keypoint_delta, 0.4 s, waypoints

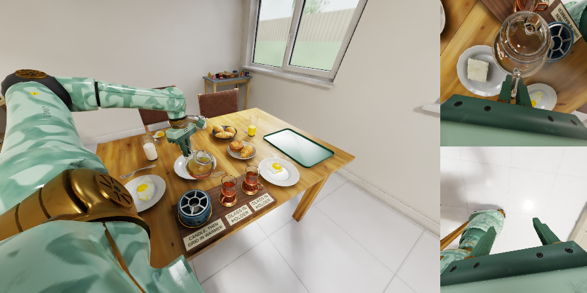R 461 330 -211, 0 100 1, 75 1 -66, 78. L -133 372 470, 10 99 -6, -50 -1 -87, 10. Base. Head 48 36. Camera 564, 0 59 81, 100 0 0

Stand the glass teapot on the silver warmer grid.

R500500499 L461518432554487481544487463 B500500500
